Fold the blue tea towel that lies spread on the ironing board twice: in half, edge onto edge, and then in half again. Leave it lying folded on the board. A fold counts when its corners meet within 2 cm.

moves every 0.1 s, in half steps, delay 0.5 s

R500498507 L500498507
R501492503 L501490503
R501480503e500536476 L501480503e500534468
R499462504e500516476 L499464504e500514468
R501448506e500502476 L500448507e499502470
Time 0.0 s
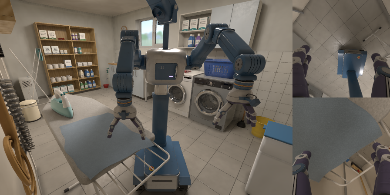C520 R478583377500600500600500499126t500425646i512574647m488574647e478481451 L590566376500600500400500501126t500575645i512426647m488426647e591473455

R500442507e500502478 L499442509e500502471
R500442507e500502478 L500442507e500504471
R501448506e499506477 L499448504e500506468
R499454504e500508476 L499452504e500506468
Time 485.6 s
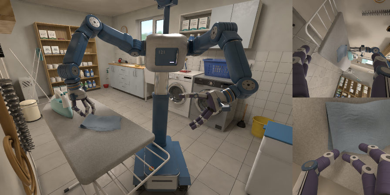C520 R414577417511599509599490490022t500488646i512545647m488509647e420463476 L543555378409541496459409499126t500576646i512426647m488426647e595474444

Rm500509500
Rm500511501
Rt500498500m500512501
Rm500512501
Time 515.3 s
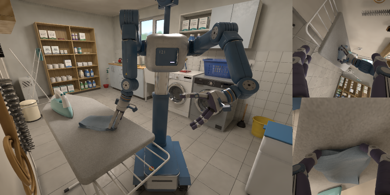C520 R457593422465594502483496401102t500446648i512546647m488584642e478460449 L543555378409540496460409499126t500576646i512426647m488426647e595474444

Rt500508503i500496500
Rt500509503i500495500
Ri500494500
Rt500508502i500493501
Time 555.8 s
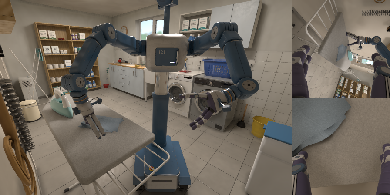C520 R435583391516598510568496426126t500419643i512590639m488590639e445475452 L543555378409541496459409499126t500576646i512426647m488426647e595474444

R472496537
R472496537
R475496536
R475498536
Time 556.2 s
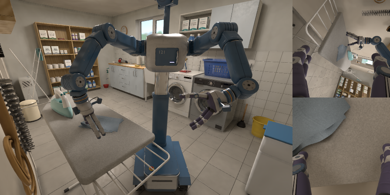C520 R435584391516598510568496426126t500419643i512590639m488590639e444475452 L543555378409541496459409499126t500576646i512426647m488426647e595474444

R477504533
R476512527
R481516521
R483518518
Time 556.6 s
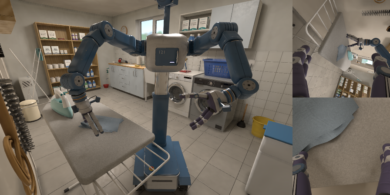C520 R431584397516598509568496426126t500419643i512590639m488590639e439472456 L543555378409541496459409499126t500576646i512426647m488426647e595474444

R488518514
R490514510
R492512509
R492510509
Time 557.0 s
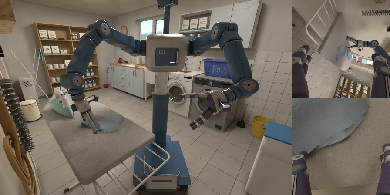C520 R427586402516598509568496426126t500419643i512590639m488590639e436472458 L543555378409541496459409499126t500576646i512426647m488426647e595474444

R492506509
R493504510
R494504508
R496506509
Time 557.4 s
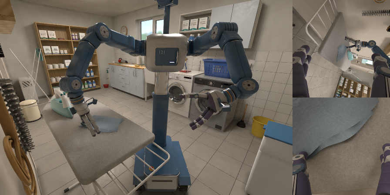C520 R425590403516598510568496426126t500419643i512590639m488590639e435475457 L543555378409541496459409499126t500576646i512426647m488426647e595474444

R496504509
R497504508
hold
hold
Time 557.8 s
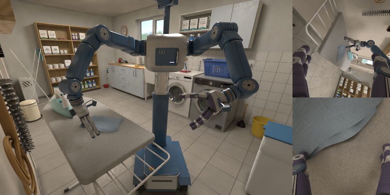C520 R424592403516598510568496426126t500419643i512590639m488590639e435477457 L543555378409541496459409499126t500576646i512426647m488426647e595474444

hold
R494502508
hold
R496502509
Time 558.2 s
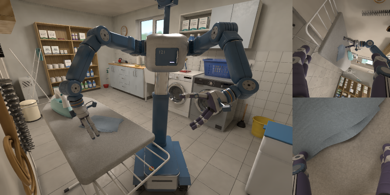C520 R424593403516598510568496426126t500419643i512590639m488590639e436478456 L543555378409541496460409499126t500576646i512426647m488426647e595474444

hold
hold
hold
hold
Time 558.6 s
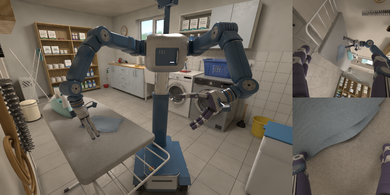C520 R424594403516598510568497426126t500419643i512590639m488590639e436479456 L543555378409540496460409499126t500576646i512426647m488426647e595474444

hold
hold
hold
hold
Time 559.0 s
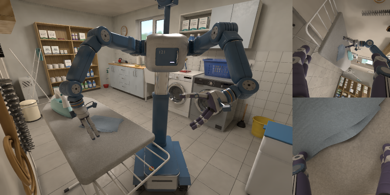C520 R424594403515598510568497426126t500419642i512590639m488590639e436479456 L543555378409540496460409499126t500576646i512426647m488426647e595474444

R496492509
R496482509
R496476509
R498470506
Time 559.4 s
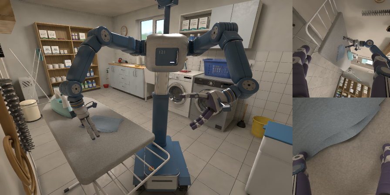C520 R424594403515598510568497426126t500419642i512590639m488590639e436479456 L543555378409540496460409499126t500576646i512426647m488426647e595474444

R504472505
R506474502
R510478500
R511480498
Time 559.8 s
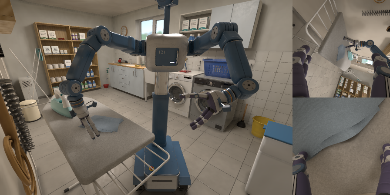C520 R424592403516598510568496426126t500419643i512590639m488590639e435476457 L543555378409541496459409499126t500576646i512426647m488426647e595474444

R512480496
R512480496
R514480497
R513482499
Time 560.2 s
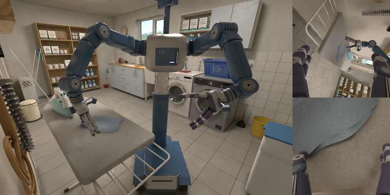C520 R425587402516598509568496426126t500419643i512590639m488590639e436473458 L543555378409540496460409499126t500576646i512426647m488426647e595474444

R506488502
hold
hold
hold
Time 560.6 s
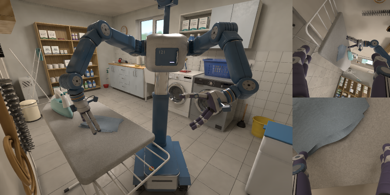C520 R428584400516598510568496427126t500419643i512590639m488590639e438471457 L543555378409541496459409499126t500576646i512426647m488426647e595474444

R526498501
R558500493
R577500487
R578500485
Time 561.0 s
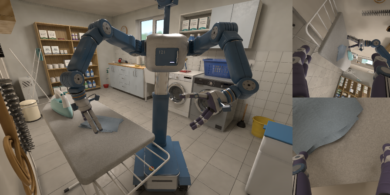C520 R430582399516598510568496426126t500419643i512590639m488590639e439470457 L543555378409541496459409499126t500576646i512426647m488426647e595474444

R577500487
R573502489
R571502488
R571506488
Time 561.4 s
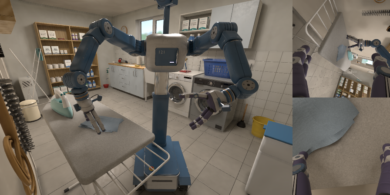C520 R437583397516598510568496426126t500419643i512590639m488590639e445469454 L543555378409541496459409499126t500576646i512426647m488426647e595474444

R569514487
R561524488
R546524493
R531518497
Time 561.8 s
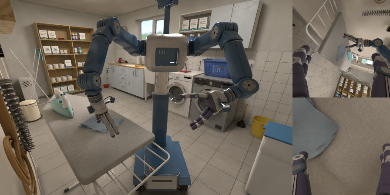C520 R453584393516598510568497426126t500419643i512590639m488590639e456469450 L543555378409541496459409499126t500576646i512426647m488426647e595474444

R523512499
R519508501
R511502502
hold
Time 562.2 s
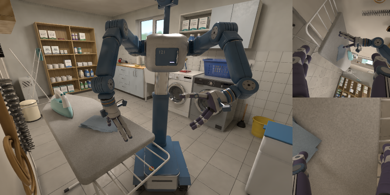C520 R467587389515598510568497426126t500419643i512590639m488590639e465473446 L543555378409541496459409499126t500576646i512426647m488426647e595474444

hold
hold
hold
R500498510495500497500
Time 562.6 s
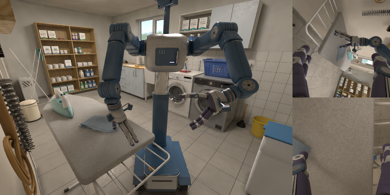C520 R472590388516598510567497426126t500419643i512590639m488590639e468475445 L543555378409541496459409499126t500576646i512426647m488426647e595474444

R500500514492500494500
R500500514493500493500
R499502512495500494500
R499506509
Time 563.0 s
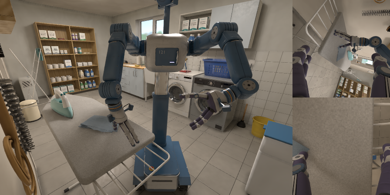C520 R472590388516598510567496426126t500419643i512590639m488590639e468475445 L543555378409541496459409499126t500576646i512426647m488426647e595474444

R500508507
R501508506
R501506506
R499504504
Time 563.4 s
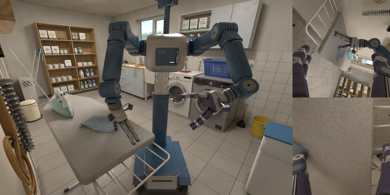C520 R473591389520598505567490427126t500419643i512590639m488590639e466473446 L543555378409541496459409499126t500576646i512426647m488426647e595474444

hold
hold
R497502508
R493502510
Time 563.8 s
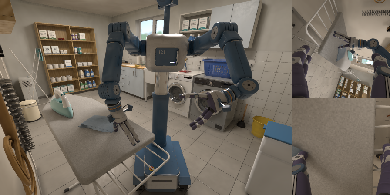C520 R473593390520598505567490427126t500419642i512590639m488590639e466474446 L543555378409541496459409499126t500576646i512426647m488426647e595474444

R492502512
R489502512
R489502512
R489502512
R490502510
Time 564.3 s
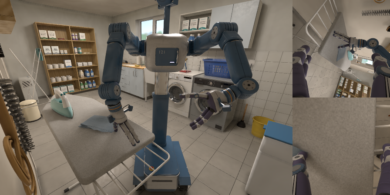C520 R472593390520598506567491427126t500419643i512590639m488590639e466474446 L543555378409541496460409499126t500576646i512426647m488426647e595474444

R490500510
R489500512
R489500512
hold
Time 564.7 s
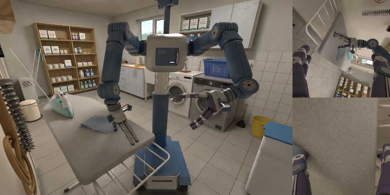C520 R471593391520598506567491427126t500421643i512590639m488590639e465473446 L543555378409540496460409499126t500576646i512426647m488426647e595474444

hold
hold
hold
hold
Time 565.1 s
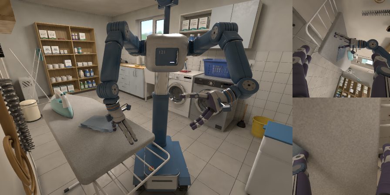C520 R470592392520598505567490427126t500421643i512590639m488590639e463472446 L543555378409540496460409499126t500576646i512426647m488426647e595474444

R497500505
R496500502
R494500501
R494500501
R494500498
R494500498
hold
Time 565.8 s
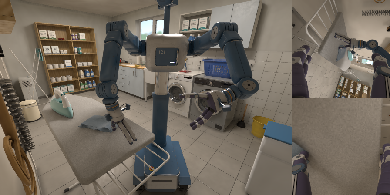C520 R469592392520598505567490427126t500421643i512590639m488590639e463473447 L543555378409540496460409499126t500576646i512426647m488426647e595474444

hold
hold
hold
hold
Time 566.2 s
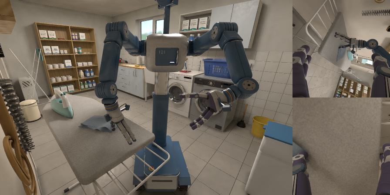C520 R468592391520598505567490426126t500419643i512590639m488590639e463473446 L543555378409541496459409499126t500576646i512426647m488426647e595474444

R498492503
R498486503
R497482501
R497482501
R497482498
R495482497
R493484495
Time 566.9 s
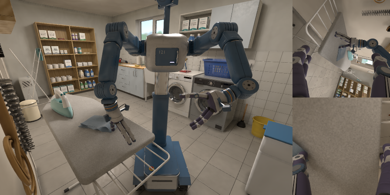C520 R468592391520598505567490427126t500419643i512590639m488590639e463473447 L543555378409541496459409499126t500576646i512426647m488426647e595474444

R492486494
R490490493
R489490495
R489492495
